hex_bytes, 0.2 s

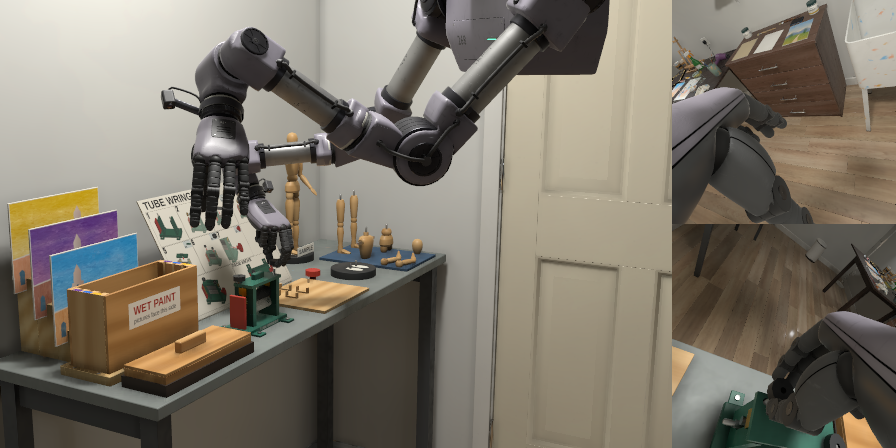R -133 461 1892, 0 100 0, 73 0 -69, 18, tips 14 31 124, 22 64 125, 5 65 125, -12 43 55, -28 40 51. L -190 228 1225, -12 99 -2, -15 0 99, 96, tips 15 12 123, 26 -105 124, 5 -106 125, -16 -106 122, -40 -102 103. Base. Camera 601, 0 20 98, 100 0 0

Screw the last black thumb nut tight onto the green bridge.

7FA7D4825800800800F7B800800800800800800800800800800800800800800800800800800800800800000800800800800800800800800800800800800800800800800800800
